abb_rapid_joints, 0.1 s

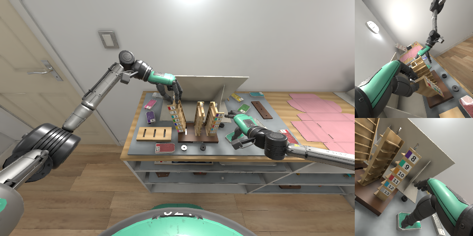R joints 74 83 -108 130 -12 -41 97, 449 -253 93, 42 5 -91, 90 12 42, 96, tips 15 -12 123, 21 106 124, 4 106 125, -13 107 122, -28 104 102. L joints 56 25 -40 81 101 -81 -50, 491 12 223, -12 -36 -92, 1 93 -36, 3, tips 15 -37 124, 24 -55 126, 7 -56 125, -10 -42 56, -22 -41 51. Torso joints 334. Base. Head 0 45. Camera 101 0 540, 67 0 -74, 0 -100 0
T_ROB_R: MoveAbsJ [74.4,82.9,-108.0,130.0,-12.3,-41.5,96.9], vmax, fine, tool0;
T_ROB_R: g_MoveTo 96.0;
T_ROB_R: Set_thumb [15.0,-12.1,123.1];
T_ROB_R: Set_index [21.1,105.9,124.2];
T_ROB_R: Set_middle [4.0,106.2,125.3];
T_ROB_R: Set_ring [-12.5,106.7,121.6];
T_ROB_R: Set_little [-28.1,104.4,102.2];
T_ROB_L: MoveAbsJ [56.0,25.4,-39.8,81.0,100.7,-80.8,-50.5], vmax, fine, tool0;
T_ROB_L: g_MoveTo 3.2;
T_ROB_L: Set_thumb [15.0,-37.1,124.1];
T_ROB_L: Set_index [23.6,-54.9,125.9];
T_ROB_L: Set_middle [6.7,-55.7,125.3];
T_ROB_L: Set_ring [-10.0,-42.0,56.2];
T_ROB_L: Set_little [-21.7,-41.5,50.9];
Set_torso [333.7];
Set_base [0.0,0.0,0.0];
Set_head [0.0,45.0];

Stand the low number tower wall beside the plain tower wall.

T_ROB_R: MoveAbsJ [74.4,82.9,-108.0,130.1,-12.3,-41.5,96.9], vmax, fine, tool0;
T_ROB_R: Set_thumb [14.9,-12.0,123.1];
T_ROB_R: Set_middle [3.9,106.2,125.3];
T_ROB_R: Set_ring [-12.6,106.7,121.6];
T_ROB_L: MoveAbsJ [55.5,25.2,-40.3,80.6,101.2,-79.9,-51.5], vmax, fine, tool0;
T_ROB_L: g_MoveTo 0.0;
T_ROB_L: Set_thumb [17.0,-51.5,119.0];
T_ROB_L: Set_index [21.9,-46.9,123.0];
T_ROB_L: Set_middle [6.1,-49.4,122.4];
T_ROB_L: Set_ring [-10.5,-41.5,56.9];
T_ROB_L: Set_little [-21.3,-41.5,50.8];
Set_base [0.0,-0.2,0.0];
